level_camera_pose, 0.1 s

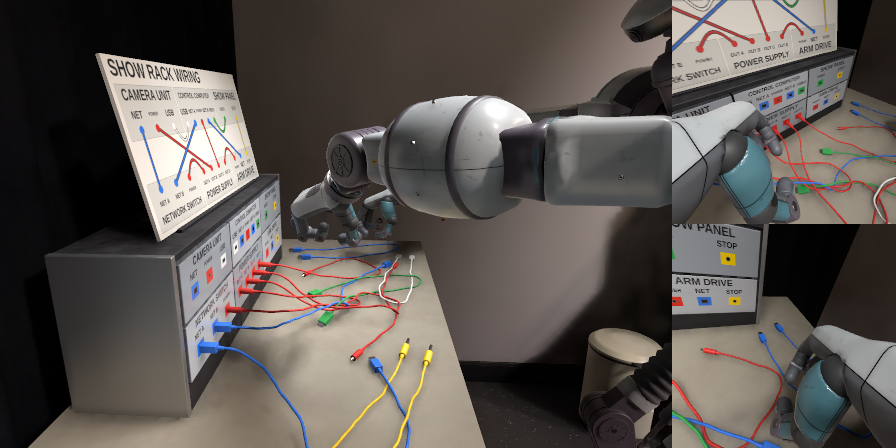R 100 396 1296, -22 95 -24, -73 0 68, 12, tips 24 36 133, 26 81 135, 8 54 93. L -14 268 848, 20 88 43, 91 1 -42, 21, tips 24 -30 133, 25 -87 135, 9 -55 93. Base. Camera 1275, 0 26 97, 100 1 0
R525599574478595476427500568012t500500500i500500500m500500500 L496567462520588543591501458021t500500500i500500500m500500500 B500500500

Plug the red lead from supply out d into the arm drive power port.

R523596573478595476427500568012t500500499i500501500 Lm500501500
